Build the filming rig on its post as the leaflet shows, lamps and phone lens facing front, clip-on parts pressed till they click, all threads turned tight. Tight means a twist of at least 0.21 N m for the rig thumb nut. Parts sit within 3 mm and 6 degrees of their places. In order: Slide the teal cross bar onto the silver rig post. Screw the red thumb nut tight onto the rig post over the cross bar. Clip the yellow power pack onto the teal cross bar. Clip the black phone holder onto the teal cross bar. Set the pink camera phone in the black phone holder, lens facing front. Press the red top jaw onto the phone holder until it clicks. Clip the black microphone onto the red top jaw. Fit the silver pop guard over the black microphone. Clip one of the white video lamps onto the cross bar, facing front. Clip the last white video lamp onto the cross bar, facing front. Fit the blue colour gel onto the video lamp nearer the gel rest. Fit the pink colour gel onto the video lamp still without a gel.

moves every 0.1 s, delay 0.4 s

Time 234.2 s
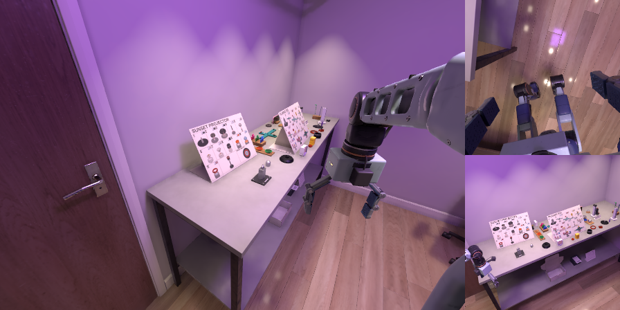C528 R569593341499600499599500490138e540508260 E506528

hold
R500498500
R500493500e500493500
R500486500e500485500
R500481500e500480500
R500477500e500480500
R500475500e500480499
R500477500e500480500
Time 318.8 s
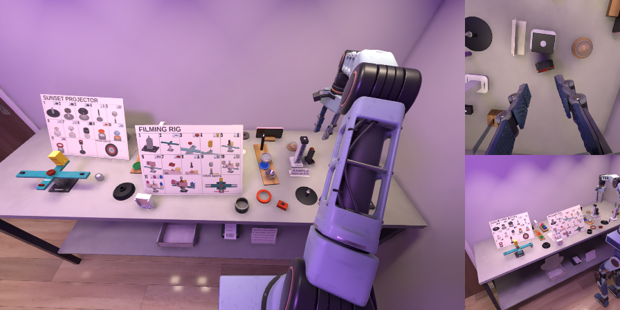C546 R596625406500600500464500593043e563540325 E500546

R493536502
R494545501500501500500
R498543500500502500500
R500538500
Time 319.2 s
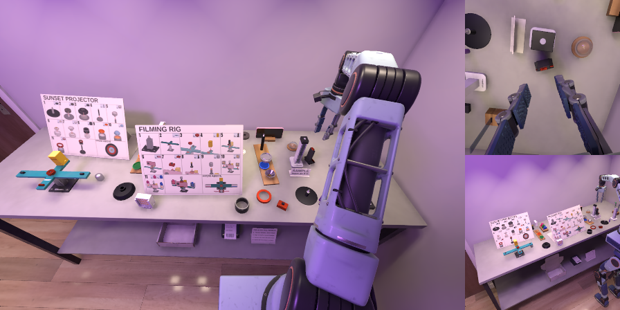C546 R595628406500600500464500593043e564541326 E500546

R500532500
R500523500
R501514500
R501507500
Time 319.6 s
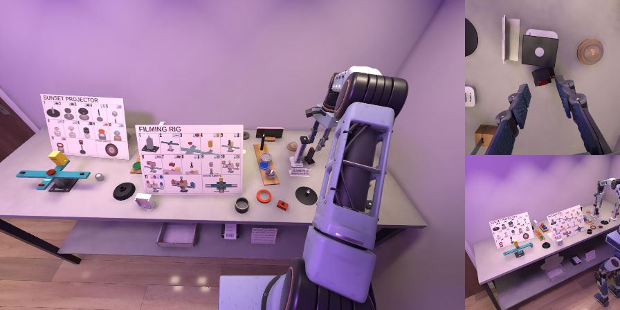C546 R594644406500600499466501594043e564545329 E500546

hold
hold
R500499500501500500460
R500499500501500500460
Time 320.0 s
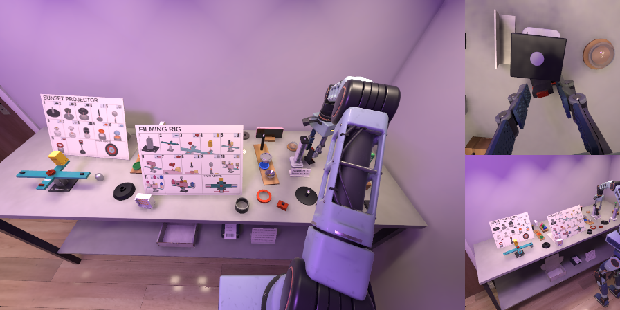C546 R594653406500600499466500594043e565549331 E500546

R500500499500500500460
R499500500499500500465
hold
R500501500
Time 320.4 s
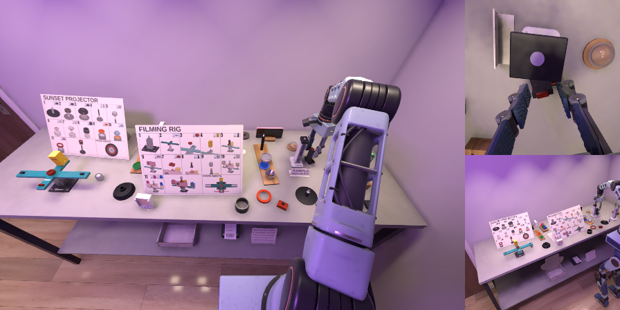C546 R594653406500600500466500594040e565549331 E500546

hold
hold
R500483500
R500463500
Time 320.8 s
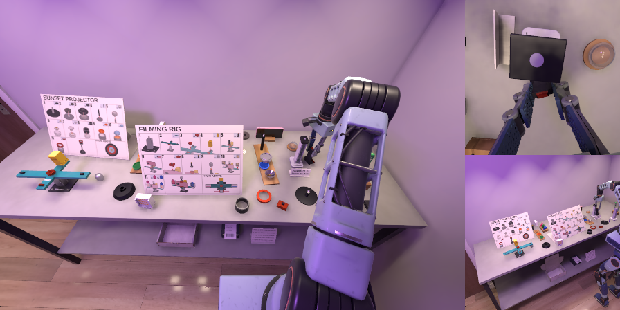C546 R594653406500600500466500594029e565549331 E500546

R500448500
R500443500
R501439500
R499438499500501500500
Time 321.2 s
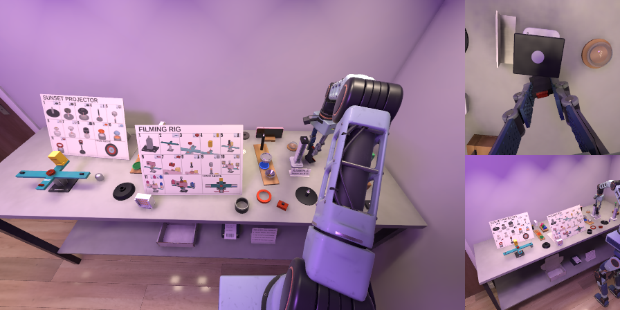C546 R594648406500600500466500594029e565548330 E500546

R489442495500505500500
R477448491500508500500
R461465485499512500500
R448480480499515501500
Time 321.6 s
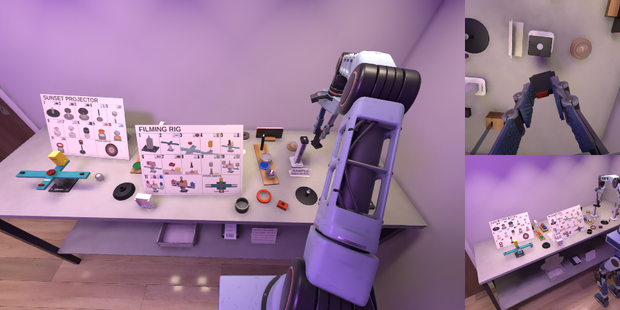C546 R594623406500600500466500594029e563540326 E500546

R442488477500517500500e465467473
R440490476500518500500e466471473
R440491476499518501500e471477474
R442492477499519501500
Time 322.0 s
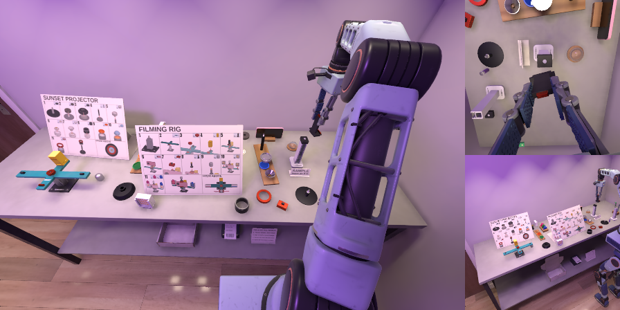C546 R581604401500600500480500598029e557529319 E500546

R441491477499520501500
R441491477499520501500
R441491477499521501500
R442491477500521501500
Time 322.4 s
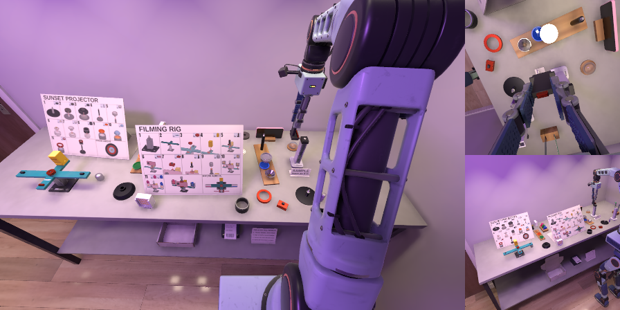C546 R552599389501600501512499599029e539513303 E500546

R441493476500521501500
R441496476499521501500
R441502477499521501500
R442510478499520501500
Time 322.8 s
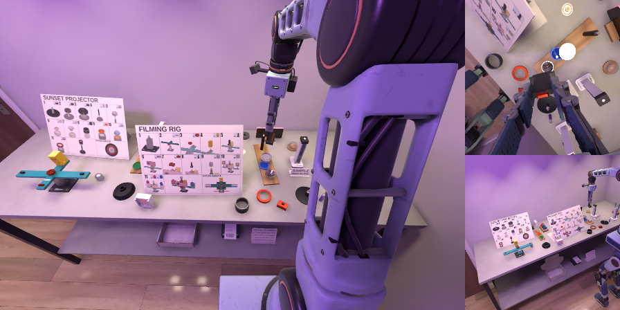C546 R530596380501600500538499592029e533509295 E500546

R442517478500520501500
R445522478500519501500
R447524478500518501500
R450524480500516501500
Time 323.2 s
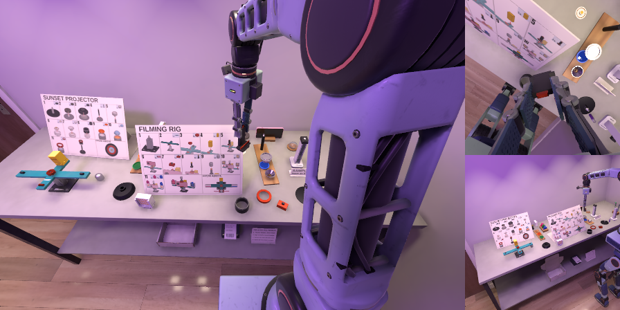C546 R504595369501600500565499576029e527506287 E500546

R453523482500514501500
R459519485500512501500
R466516486500510501500
R472513489500507501500
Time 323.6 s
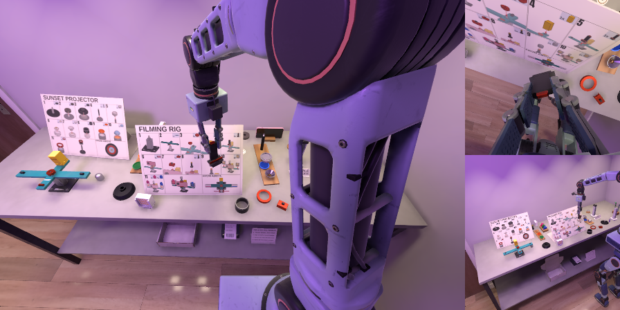C546 R480605359501600500584499555029e520507286 E500546

R484508493500504501500
hold
hold
hold
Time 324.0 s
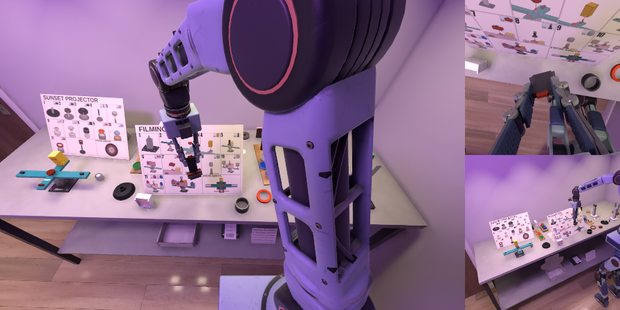C546 R464613353501600500592499540029e513509288 E500546

hold
B500501500
B500504500
B500508500
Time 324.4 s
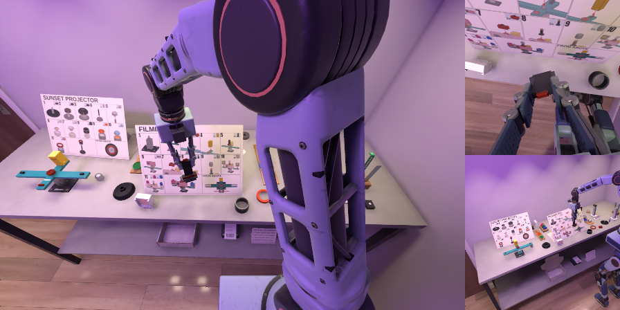C546 R461615351500600500593500538029e512510288 E500546

B500512500
B500515499
B500518499
B500520500
B500523500
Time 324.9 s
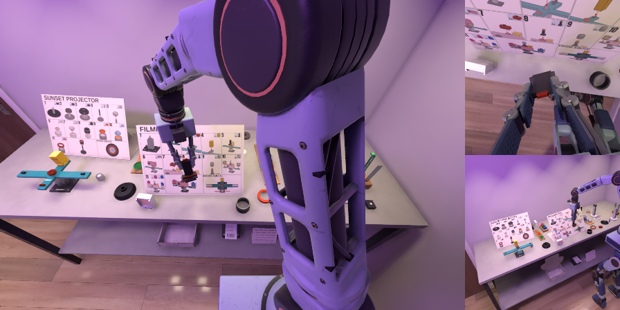C546 R461614352500600500593500538029e511510288 E500546

B500525499
B500528499
B500530499
B499532499
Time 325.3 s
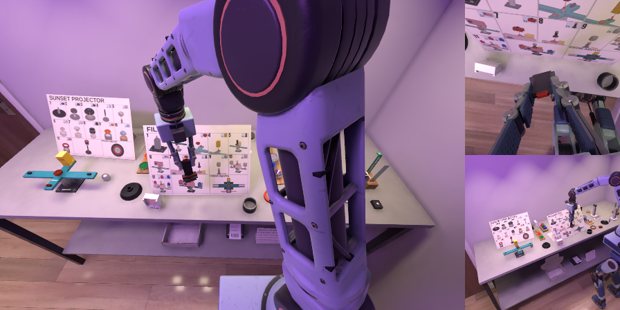C546 R461614352500600500593500538029e512510288 E500546

B499533499
B500535500
B500536500
B500538499
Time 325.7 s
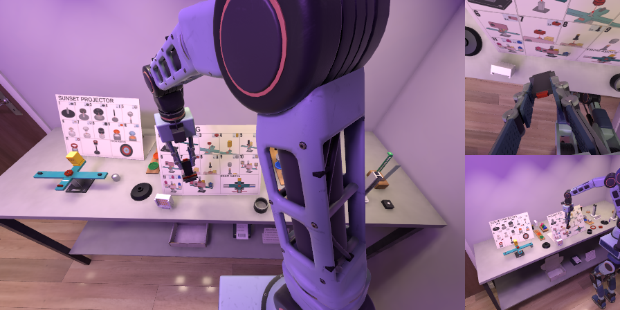C546 R461614352500600500593500538029e512510288 E500546

B500538499
B500538499
B500539499
B500539499
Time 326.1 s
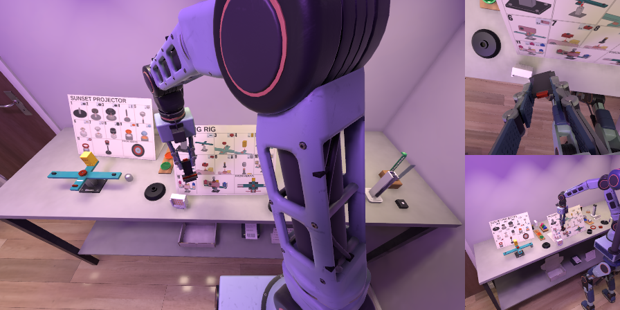C546 R461615351500600500593500538029e512509288 E500546

B500539499
B499538499
B499537499
B500535499
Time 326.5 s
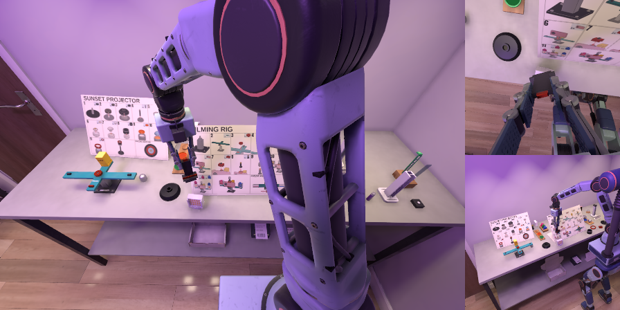C546 R461614352500600500593500538029e512510288 E500546

B500533499
B500532499
B500531499
B500529500
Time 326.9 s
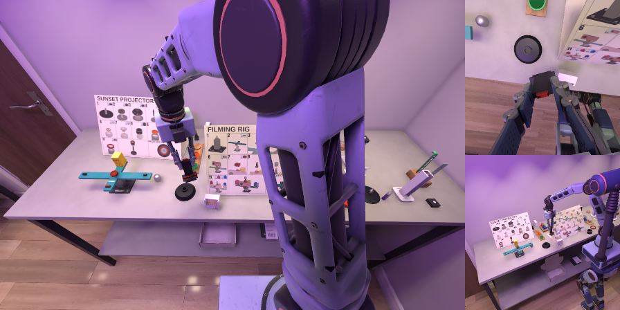C546 R461614352500600500593500538029e512510289 E500546

B500526500
B500523499
B500520499
B500517500
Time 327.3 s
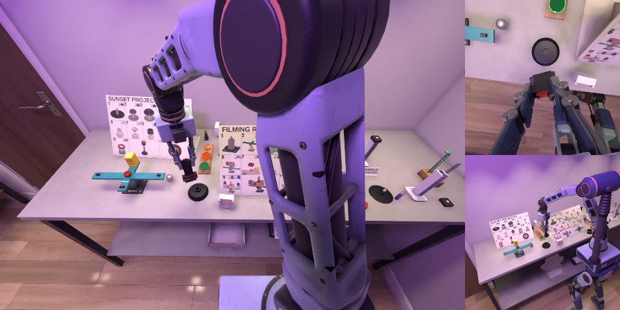C546 R461614352500600500593500538029e512510289 E500546

B500514500
B500511500
B500509500
B500505500
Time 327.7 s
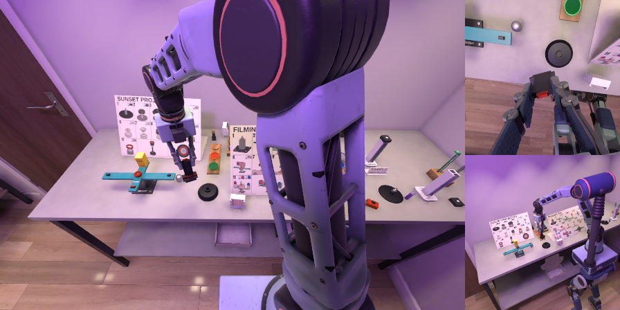C546 R461614352500600500593500538029e512510288 E500546

hold
hold
R482500503500503500500
R462500506500506500500
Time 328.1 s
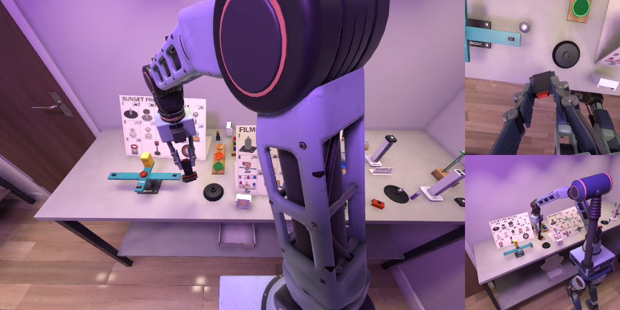C546 R461614352500600500593500538029e512510288 E500546

R450501507500509500500
R448500508500511501500
R448500508500511501500
R448502509500512501500
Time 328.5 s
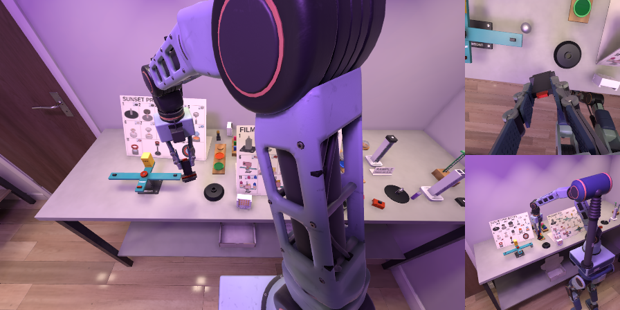C546 R458614352500600500593500536029e510510290 E500546

R450505508501511501500
R453507508501510501500
R459511507501509501500
R468515506500507501500
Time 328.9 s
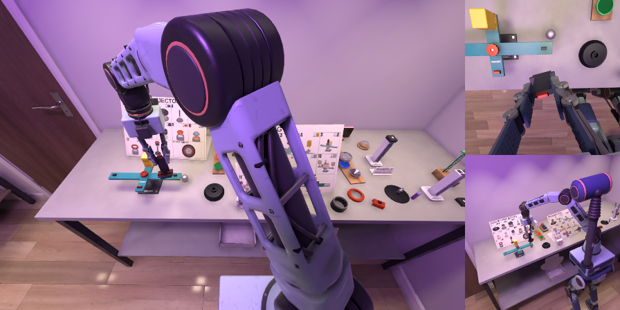C546 R436614355501600500598500521029e496520297 E500546

R481517503500505501500
R492518502500504501500
R498511501
R500503500
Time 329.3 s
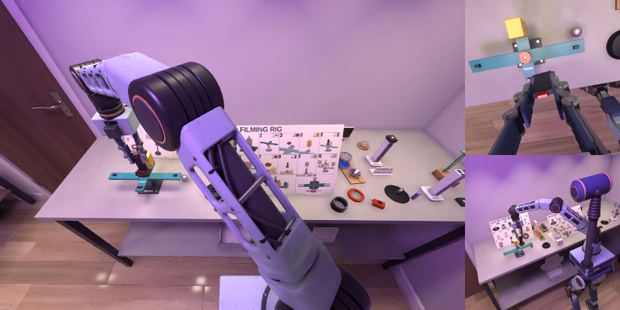C546 R415618358501600500600499506029e482534303 E500546

hold
hold
R496505492
R493511485500500499500
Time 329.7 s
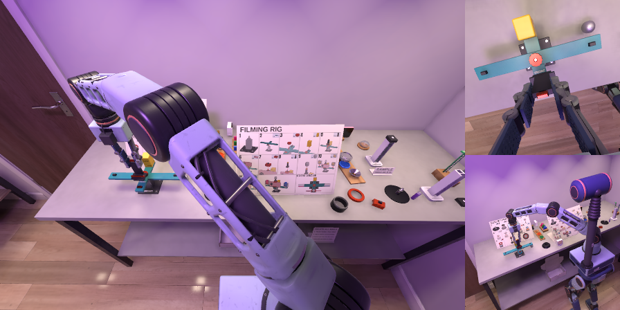C546 R410624359500600500600500500029e477540305 E500546

R494514487
R498513493
R500509499500501500500
R500506500
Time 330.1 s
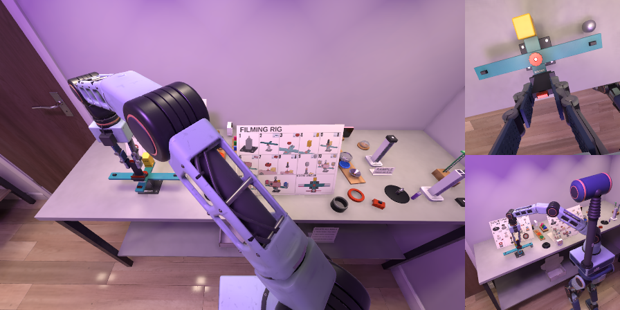C546 R409625358500600499600500500029e477540304 E500546

R500506500
R500505500
R500504500
hold
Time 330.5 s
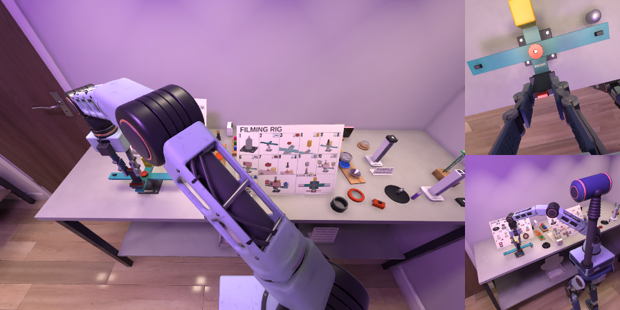C546 R408631354501600500600499499029e476540303 E500546

hold
R500505500
R499507500
R499509500
R499511500
R500512500
R500514500
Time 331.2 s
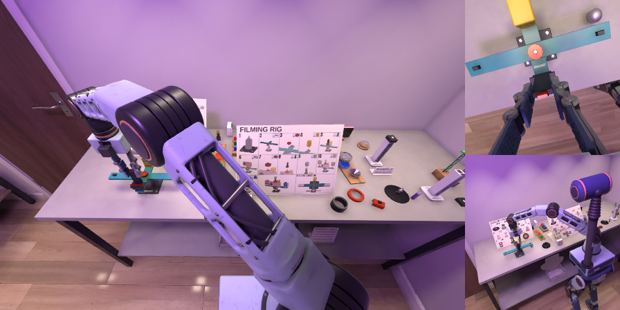C546 R408632355501600500600499499029e475541303 E500546

R500513500
R499516500
R499518500
R498502501
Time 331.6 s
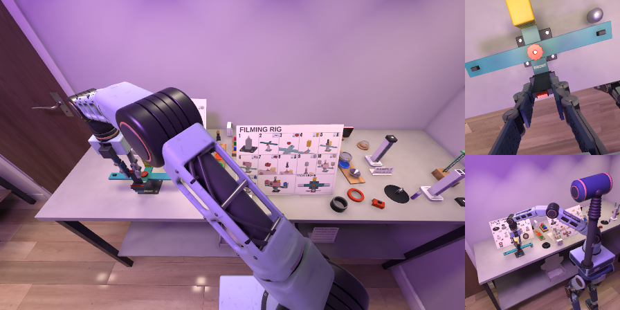C546 R408633355501600500600499499029e475541304 E500546

R499502500
R499502500
hold
hold
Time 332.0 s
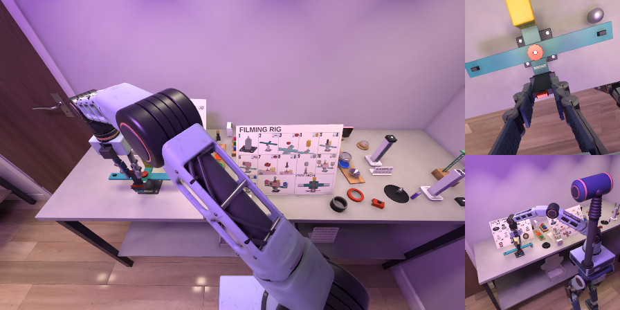C545 R407634355501600500600499499029e474542304 E500546

hold
R500500500500500500500
hold
hold
hold
